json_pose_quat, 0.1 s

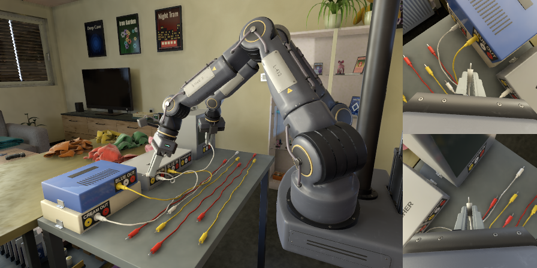R 544 -212 879, 27 -30 -91, -74 -67 0, 11. L 554 185 879, 27 31 -91, 75 -67 0, 11. Base. Camera 66 745 1180, 46 -85 -24, -88 -47 -2
{"right": {"position": [0.544, -0.212, 0.879], "rotation": [0.084, 0.895, -0.395, 0.190], "gripper": 0.011}, "left": {"position": [0.554, 0.185, 0.879], "rotation": [0.087, -0.892, -0.400, -0.191], "gripper": 0.011}, "base": [0.000, 0.000, 0.000]}

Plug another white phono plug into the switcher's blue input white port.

{"right": {"position": [0.542, -0.177, 0.880], "rotation": [0.071, 0.919, -0.336, 0.195], "gripper": 0.000}, "left": {"position": [0.554, 0.187, 0.879], "rotation": [0.072, -0.921, -0.328, -0.196], "gripper": 0.000}}
